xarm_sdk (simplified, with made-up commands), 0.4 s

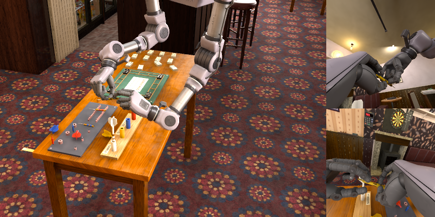R 430 -20 190, 15 46 -88, 98 5 19, 0, tips 16 37 108, 21 54 110, 5 45 63, -12 43 56, -28 40 51. L 408 18 205, 38 -91 -20, -36 5 -93, 18, tips 15 -31 124, 22 -64 125, 5 -63 125, -11 -40 66, -27 -38 59. Base. Camera 1217 1006 940, -63 -58 -52, -69 73 2
right.set_servo_cartesian([430.3, -20.3, 189.9, 167.6, -26.3, 98.2])
right.set_gripper_position(0)
right.move_thumb(16.1, 36.7, 108.3)
right.move_index(21.5, 53.8, 109.8)
right.move_middle(5.0, 44.6, 62.8)
right.move_ring(-11.8, 42.8, 55.9)
right.move_little(-27.7, 39.9, 50.8)
left.set_servo_cartesian([407.8, 18.1, 204.8, -102.1, -18.0, -153.7])
left.set_gripper_position(157)
left.move_thumb(15.3, -30.7, 124.0)
left.move_index(21.9, -63.6, 124.8)
left.move_middle(5.0, -63.3, 125.0)
left.move_ring(-11.3, -40.1, 66.0)
left.move_little(-27.1, -37.7, 59.1)
base.move(0.0, 0.0, 0.0)

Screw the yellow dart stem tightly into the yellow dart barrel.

right.set_servo_cartesian([430.7, -20.4, 190.3, 167.6, -26.2, 98.2])
right.move_thumb(18.2, 43.6, 105.3)
right.move_index(21.5, 46.3, 105.2)
right.move_middle(5.0, 45.1, 63.5)
right.move_ring(-11.7, 42.8, 55.8)
left.set_servo_cartesian([408.1, 17.6, 208.0, -104.8, -35.2, -146.2])
left.set_gripper_position(160)
left.move_thumb(15.4, -30.7, 124.0)
left.move_index(22.4, -64.0, 124.8)
left.move_middle(5.0, -63.6, 125.2)
left.move_ring(-11.5, -40.1, 65.4)
left.move_little(-27.1, -37.6, 59.1)
base.move(0.0, 0.1, 0.0)
